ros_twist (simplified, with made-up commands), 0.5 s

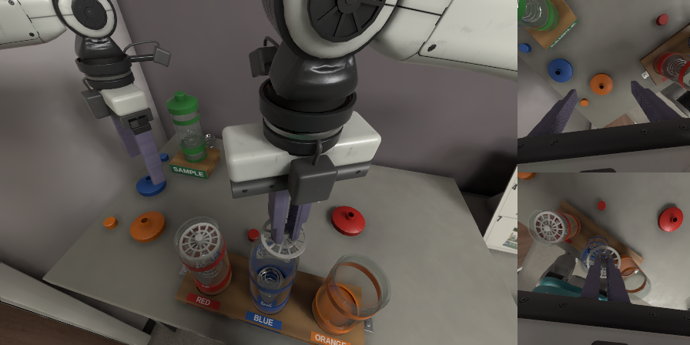R 308 -23 242, 1 -1 -100, 26 -97 1, 12. L 472 259 204, -6 4 -100, -67 -74 1, 104. Base. Head 3 45. Camera 151 5 513, 70 4 -71, 5 -100 0

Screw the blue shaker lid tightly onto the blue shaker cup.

right_twist: {linear: {x: -0.026, y: 0.023, z: -0.043}, angular: {x: 0.00, y: 0.00, z: 0.00}}
right_gripper: {position: 0.000}
left_twist: {linear: {x: 0.170, y: 0.163, z: -0.157}, angular: {x: -0.07, y: -0.07, z: 0.70}}
left_gripper: {position: 0.104}
cmd_vel: {linear: {x: 0.000, y: 0.000}, angular: {z: 0.000}}
head: {pan: 0.00, tilt: 0.00}
